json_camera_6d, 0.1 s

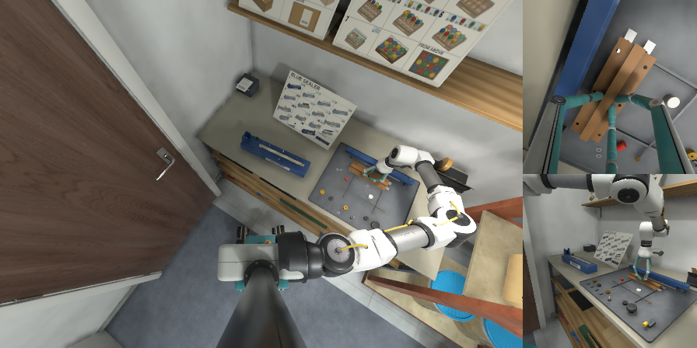R 621 7 1145, 1 31 95, -57 79 -25, 20, tips 0 -21 200, 10 10 198, -9 10 198. Base. Camera 1103, -1 -36 -93
{"arm": {"position": [0.621, 0.007, 1.145], "rotation": [0.825, 0.534, -0.185, -0.565, 0.785, -0.252], "gripper": 0.020, "thumb": [0.000, -0.021, 0.200], "index": [0.010, 0.010, 0.198], "middle": [-0.009, 0.010, 0.198]}, "base": [0.000, 0.000, 0.000]}

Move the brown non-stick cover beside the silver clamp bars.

{"arm": {"position": [0.621, 0.007, 1.145], "rotation": [0.825, 0.534, -0.185, -0.565, 0.785, -0.253], "gripper": 0.024, "thumb": [0.000, -0.023, 0.200], "index": [0.013, 0.011, 0.198], "middle": [-0.012, 0.011, 0.198]}, "base": [0.000, 0.000, 0.000]}
